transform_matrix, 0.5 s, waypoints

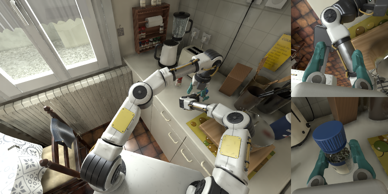R 658 -231 67, 69 -69 -21, -71 -71 0, 38. L 500 -126 235, 0 -1 -100, 0 -100 1, 54. Camera 20 19 695, 63 17 -76, 26 -97 0
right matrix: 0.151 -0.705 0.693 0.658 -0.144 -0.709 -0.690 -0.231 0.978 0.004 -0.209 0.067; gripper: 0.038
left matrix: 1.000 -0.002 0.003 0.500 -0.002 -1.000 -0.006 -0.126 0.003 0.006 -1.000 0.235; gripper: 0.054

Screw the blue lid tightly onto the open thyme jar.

right matrix: 0.152 -0.700 0.697 0.667 -0.144 -0.714 -0.685 -0.236 0.978 0.003 -0.210 0.042; gripper: 0.056
left matrix: 1.000 -0.004 0.003 0.499 -0.004 -1.000 -0.006 -0.126 0.003 0.006 -1.000 0.235
